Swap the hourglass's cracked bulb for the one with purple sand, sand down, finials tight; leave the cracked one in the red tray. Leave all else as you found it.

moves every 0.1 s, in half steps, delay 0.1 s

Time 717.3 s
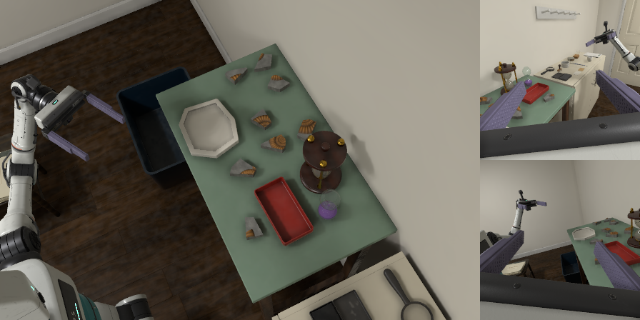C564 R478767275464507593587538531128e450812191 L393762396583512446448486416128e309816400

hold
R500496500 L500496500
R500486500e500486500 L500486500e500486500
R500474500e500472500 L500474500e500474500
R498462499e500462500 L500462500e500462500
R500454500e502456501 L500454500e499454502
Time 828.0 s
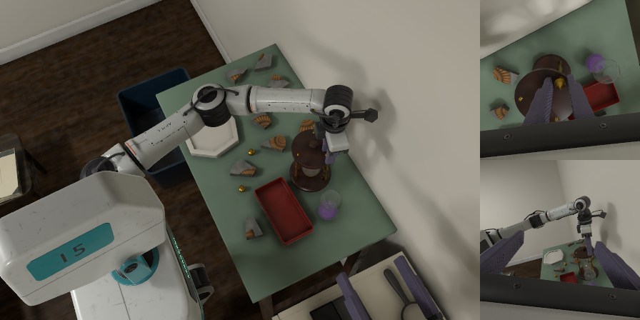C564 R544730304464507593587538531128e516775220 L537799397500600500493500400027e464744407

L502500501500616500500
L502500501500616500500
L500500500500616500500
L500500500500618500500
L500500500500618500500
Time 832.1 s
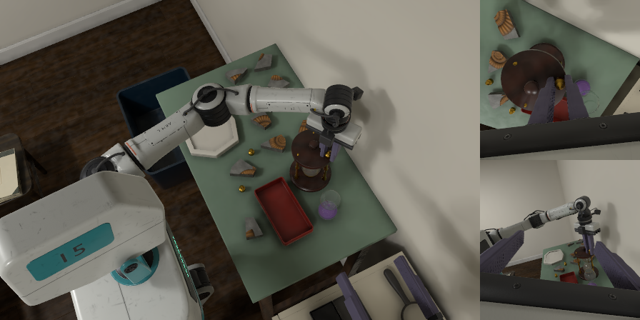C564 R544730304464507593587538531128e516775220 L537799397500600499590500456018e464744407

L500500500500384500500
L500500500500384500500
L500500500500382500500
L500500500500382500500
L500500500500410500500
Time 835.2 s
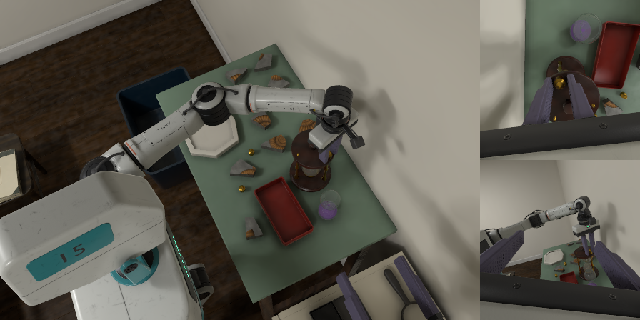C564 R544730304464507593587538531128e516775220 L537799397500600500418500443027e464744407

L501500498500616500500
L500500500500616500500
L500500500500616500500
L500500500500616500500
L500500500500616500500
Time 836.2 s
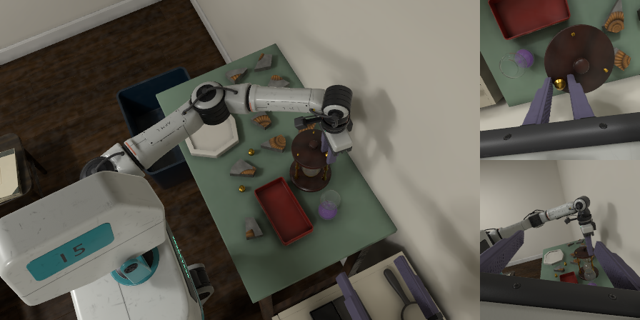C564 R544730304464507593587538531128e516775220 L537799397501600500469500595027e463743407

hold
hold
L500500500500500500473
hold
hold
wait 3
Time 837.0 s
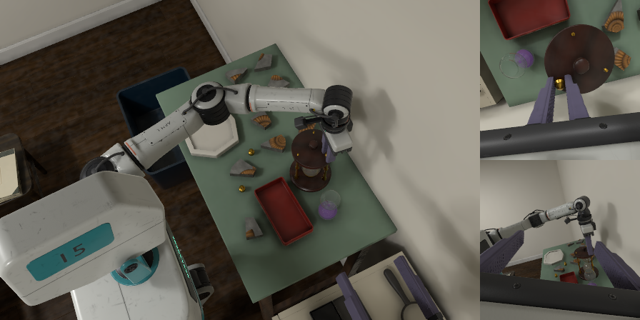C564 R544730304464507593587538531128e516775220 L537799397501600500469500595018e463743407

L500500500500492500500
L500500500500450500500
L500500500500406500500
L499500502500388500500
L499500502500384500500
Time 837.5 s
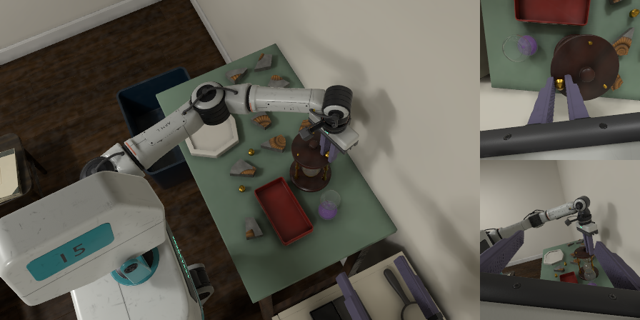C564 R544730304464507593587538531128e516775220 L537799397500600500428500570018e464743407

L499500502500382500500
L499500502500382500500
L499500502500384500500
L499500502500384500500
L499500502500384500500
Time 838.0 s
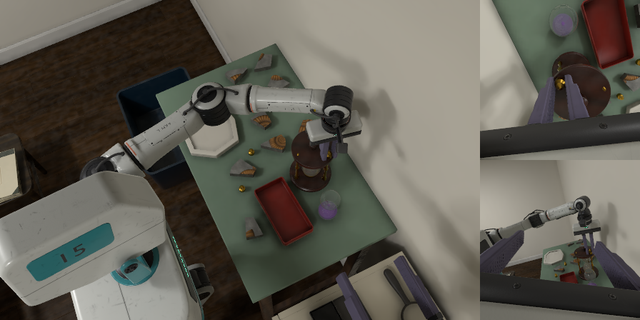C564 R544730304464507593587538531128e516775220 L537799397500600500406500466018e464743407

L499500502500384500500
L499500502500382500500
L497500501500382500500
L498500499500384500500
L500500500500384500500
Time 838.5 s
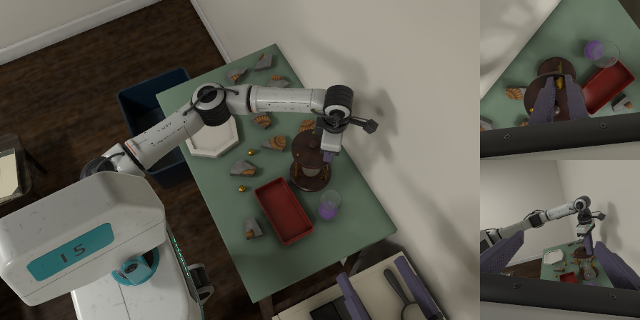C564 R544730304464507593587538531128e516775220 L537798397500600500489500401018e464744407

L500502500500384500500
L498500499500384500500
L498500499500384500500
L500500500500382500500
L500500500500382500500
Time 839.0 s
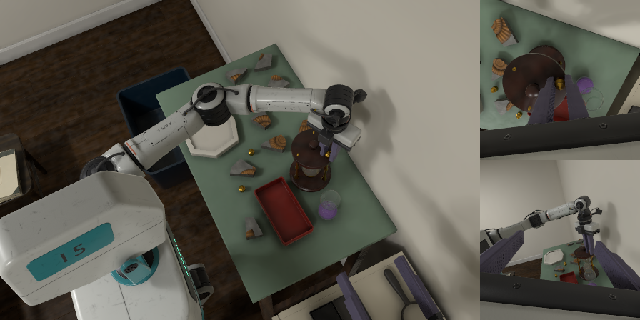C564 R544730304464507593587538531128e516775220 L537798397500600500584500446018e464744407

L500500500500384500500
L500500500500384500500
L500500500500384500500
L500500500500384500500
L500502500500392500500
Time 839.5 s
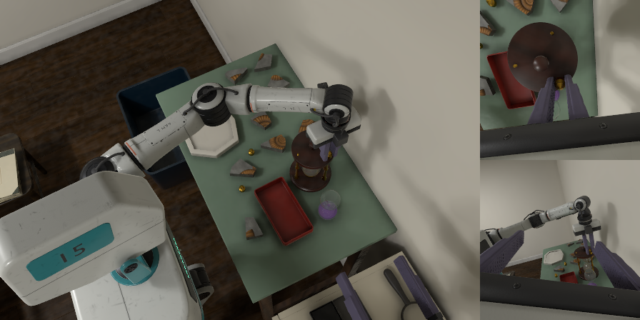C564 R544730304464507593587538531128e516775220 L537798397500600500585500552018e464744407

L500502500500432500500
L500502500500476500500
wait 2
L500502500500500500510
L500502500500500500508
hold
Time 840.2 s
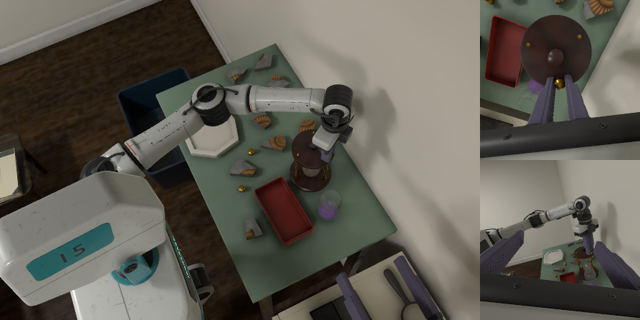C564 R544730304464507593587538531128e516775220 L537798397500600500557500582018e464744407

hold
hold
hold
L500498500500510500500
L500498500500550500500
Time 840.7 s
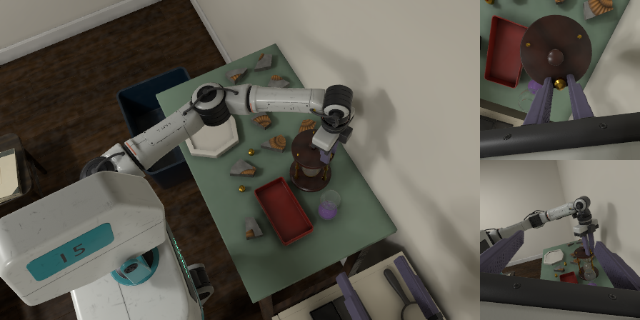C564 R544730304464507593587538531128e516775220 L537799397500600500559500581026e464744407

L500500500500594500500
L500500500500612500500
L500500500500616500500
L500500500501616498500
L500500500501616498500
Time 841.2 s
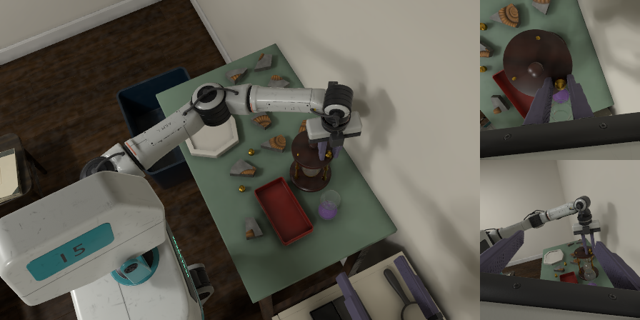C564 R544730304464507593587538531128e516775220 L537799397500600500600500504026e464744407

L500500500500618500500
L500500500500618500500
L500500500500616500500
L500498500500616500500
L500498500500616500500
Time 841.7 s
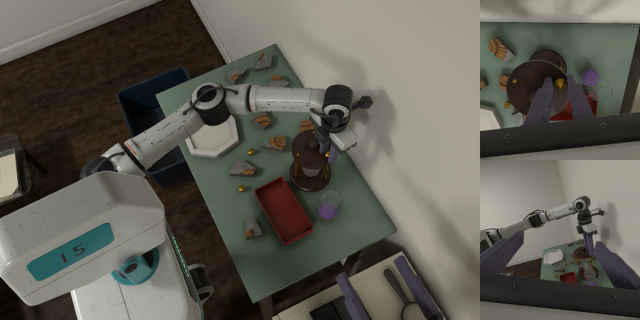C564 R544730304464507593587538531128e516775220 L537799397500600500547500412026e464744407

L502500501500616500500
L502502501500616500500
L500500500500616500500
L500500500500616500500
L500500500500616500500
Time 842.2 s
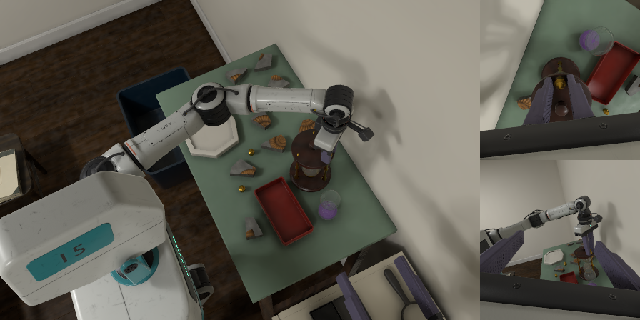C564 R544730304464507593587538531128e516775220 L537798397500600500441500419026e464743407

L500500500500618500500
L500500500500618500500
L500500500500616500500
L500500500500616500500
L500500500500616500500
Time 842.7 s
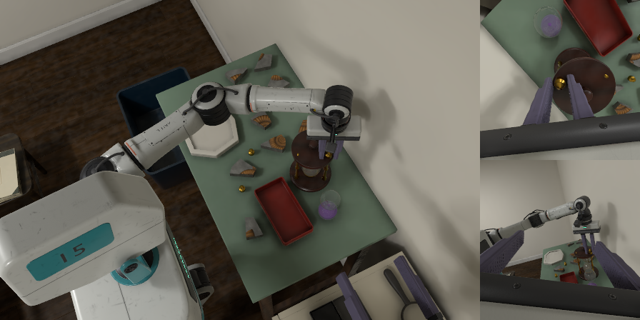C564 R544730304464507593587538531128e516775220 L537798397500600500401500517026e464743407

L500500500500616500500
L500500500500616500500
L500500500502608501500
L500500500502568501500
hold
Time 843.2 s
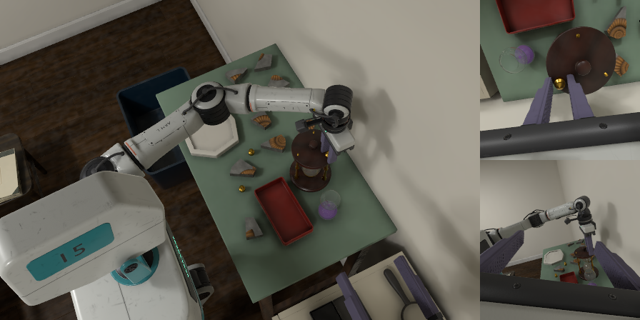C564 R544730304464507593587538531128e516775220 L537798397500600500465500594026e464743407

hold
L500500500500500500500
hold
hold
L500500500500500500473
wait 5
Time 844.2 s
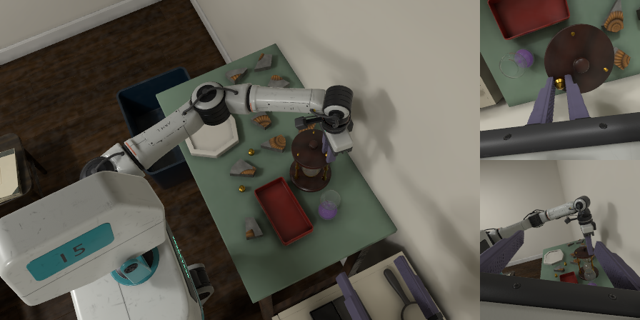C564 R544730304464507593587538531128e516775220 L537798397500600500469500595019e464743407

L499500502500492500500
L499500502500450500500
L499500502500406500500
L500500500500386500500
L500500500500384500500
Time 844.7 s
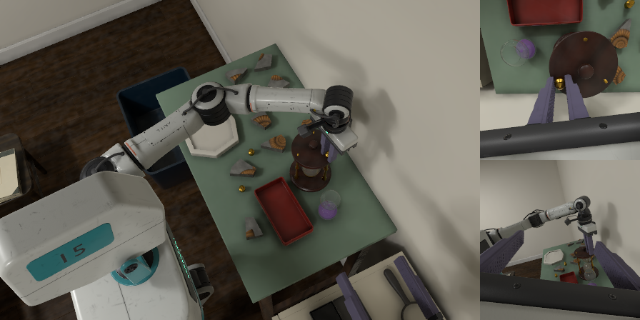C564 R544730304464507593587538531128e516775220 L537798397500600501437500577019e464743407

L500500500500384500500
L500500500500384500500
L500500500500384500500
L500500500500382500500
L500500500500382500500
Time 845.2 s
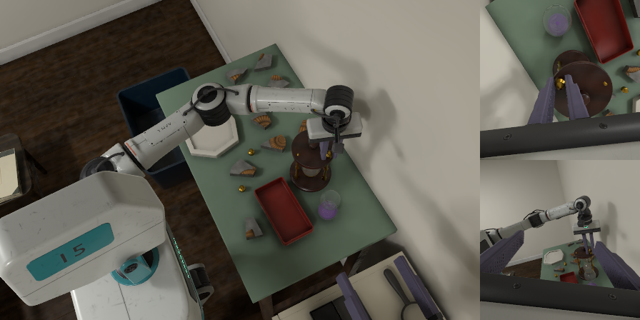C564 R544730304464507593587538531128e516775220 L537798397499600500406500467019e464743406

L500500500500384500500
L500500500500384500500
L500500500500384500500
L500500500501384498500
L500500500500384500500
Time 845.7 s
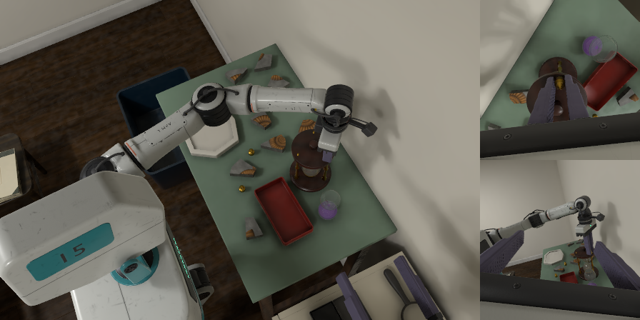C564 R544730304464507593587538531128e516775220 L537798397499600500478500403019e464743406

L500500500500382500500
L500500500500382500500
L499500502500384500500
L499500502500384500500
L499500502500384500500
